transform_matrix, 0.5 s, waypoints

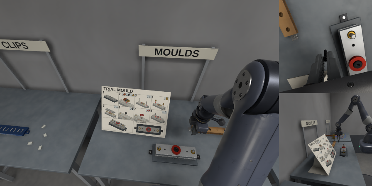R 452 -26 152, 1 0 -100, -99 -14 -1, 9. Base. Camera 21 173 796, 70 17 -69, 24 -97 0
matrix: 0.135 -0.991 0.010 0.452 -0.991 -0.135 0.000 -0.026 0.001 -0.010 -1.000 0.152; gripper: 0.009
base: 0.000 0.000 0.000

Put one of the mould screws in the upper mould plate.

matrix: 0.136 -0.991 0.006 0.363 -0.991 -0.136 0.006 0.102 -0.005 -0.006 -1.000 0.128; gripper: 0.000
